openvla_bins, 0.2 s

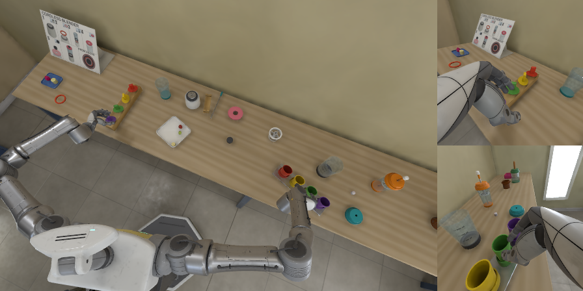R 477 255 1222, 31 -26 92, 86 49 -15, 11, tips 15 31 135, 16 70 136, 7 47 78, -11 43 70. L -622 -158 1313, 51 -6 86, 56 78 -28, 51, tips 13 -17 134, 25 -84 136, 7 -85 136, -11 -85 131. Base. Camera 1365, 2 -36 -93

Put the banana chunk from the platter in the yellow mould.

94 114 134 127 117 112 25 128 128 128 128 128 128 128 128 129 128 128 128 128 128 128 128 128 128 126 128 128 128 128 128 128 128 128 128 128 128 128 128 128 128
